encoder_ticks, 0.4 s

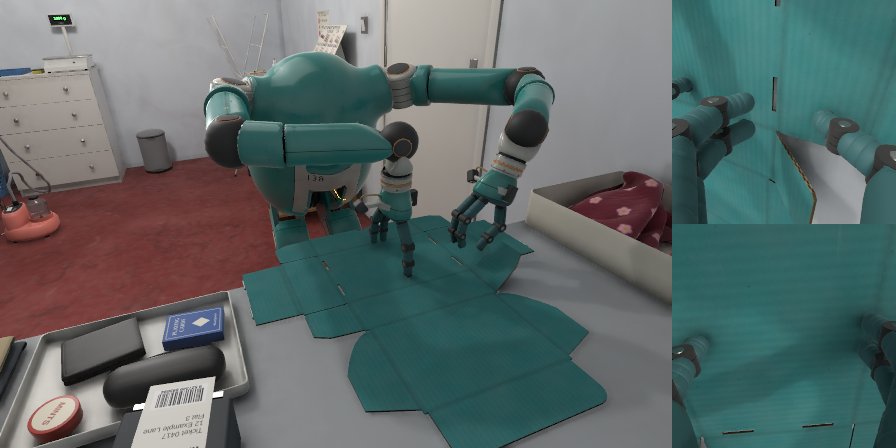R joints 111 37 -75 88 -90 89 75, 506 3 801, -5 -1 -100, -100 1 5, 116, tips 0 -67 146, 12 66 147, -12 66 147. L joints 103 68 -74 91 -71 67 133, 567 149 824, 0 -40 -91, 0 91 -40, 44, tips 0 31 145, 12 -30 147, -12 -30 147. Torso joints 363. Base. Camera 1148 -337 1238, -84 29 -46, 34 94 -4
3316,2466,1193,3045,1029,3059,2907,116,0,-67,146,12,66,147,-12,66,147,3224,2823,1210,3088,1241,2815,3559,44,0,31,145,12,-30,147,-12,-30,147,363,0,0,2048

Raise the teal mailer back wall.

3300,2454,1185,3019,1028,3050,2889,116,0,-67,145,12,66,147,-12,66,147,3169,2800,1265,2941,1349,2816,3389,44,0,31,146,12,-30,147,-12,-31,147,362,0,0,2048
